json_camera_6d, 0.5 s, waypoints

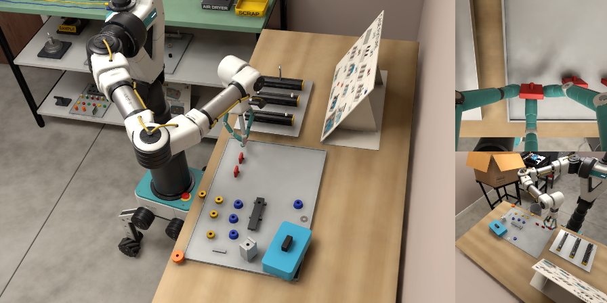R 46 -41 1868, 9 68 72, -71 55 -43, 15, tips 0 -21 200, 17 12 200, 0 0 196. Base. Camera 1375, -9 -68 -72
{"arm": {"position": [0.046, -0.041, 1.868], "rotation": [0.693, 0.476, -0.541, -0.714, 0.552, -0.430], "gripper": 0.015, "thumb": [0.000, -0.021, 0.200], "index": [0.017, 0.012, 0.200], "middle": [0.000, 0.000, 0.196]}, "base": [0.000, 0.000, 0.000]}

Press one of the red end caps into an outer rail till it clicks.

{"arm": {"position": [0.052, -0.142, 1.892], "rotation": [0.694, 0.475, -0.540, -0.714, 0.552, -0.431], "gripper": 0.000, "thumb": [0.000, -0.012, 0.198], "index": [0.007, 0.000, 0.196], "middle": [0.000, 0.000, 0.196]}, "base": [0.000, 0.000, 0.000]}
